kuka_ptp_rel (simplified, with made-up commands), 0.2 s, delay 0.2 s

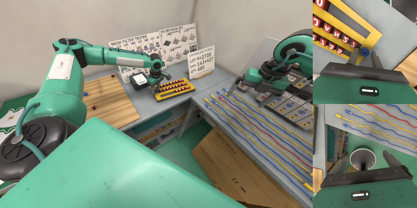R joints 98 37 -84 104 -82 99 -112, 560 -142 232, 0 0 -100, 0 -100 0, 110. L joints 95 53 -108 102 91 -76 -56, 583 306 55, -1 0 -100, -97 24 1, 41. Torso joints 626. Base. Head 29 51. Camera 122 38 561, 55 31 -78, 49 -87 0

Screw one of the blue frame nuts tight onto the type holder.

R: PTP_REL {A1 -0.10, A2 0.01, A3 -0.04, A4 0.07, A5 -0.11, A6 -0.09, A7 0.04}
L: PTP_REL {A1 -0.73, A2 0.38, A3 0.80, A4 0.13, A5 -0.35, A6 0.05, A7 24.96}
SET_torso({t1 1.3})
